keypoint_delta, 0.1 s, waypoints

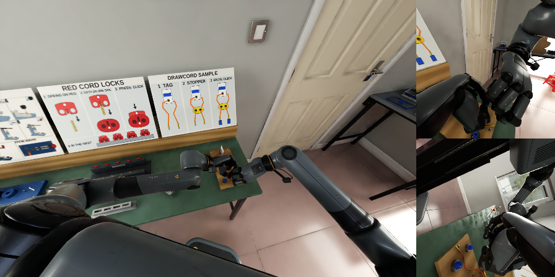R 124 570 278, -47 82 32, -79 -23 -56, 5, tips 17 31 107, 25 62 109, 6 44 75, -13 41 67. L 114 567 291, 57 76 -32, -56 6 -83, 0, tips 16 -40 107, 24 -50 108, 6 -44 69, -13 -41 62. Base. Head 15 49. Camera 1455, 0 75 66, 100 0 0

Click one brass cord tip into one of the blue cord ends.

R509489496503502503496500498t500500500i500500500m500500500r500500500 L500500500497500496503500503t502499500i500501500m500500500r500500500 B500500500 E498500
